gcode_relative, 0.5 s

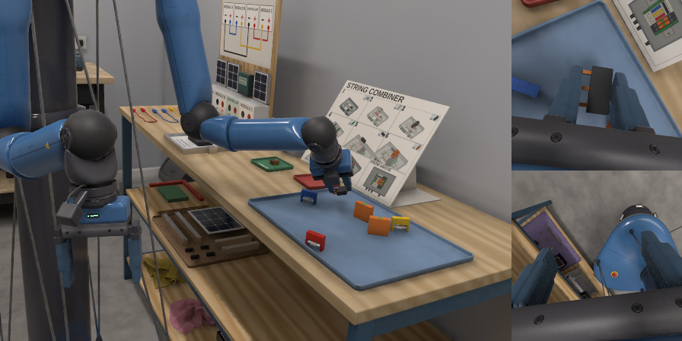R 359 -268 54, 11 -2 -99, -79 -61 -8, 94. L 502 371 63, 3 70 -71, 93 25 29, 34. Base. Camera 888 -737 472, -47 82 -32, 85 52 8

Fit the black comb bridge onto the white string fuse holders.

T2 G91 G1 X-41.9 Y-40.8 Z15.2 A-19.4 B-35.3 C29.2 S22.7
